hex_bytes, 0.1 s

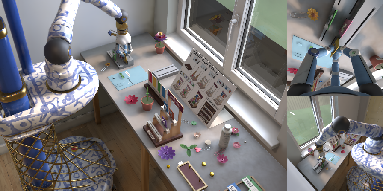R -106 1243 1675, 4 100 1, 88 -4 48, 2, tips 0 -11 146, 5 5 144, -7 5 144. Base. Camera 1320, 0 69 73, 100 0 0

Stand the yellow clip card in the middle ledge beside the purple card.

8048017ED800800800FFF800800800800800800800800800800800800
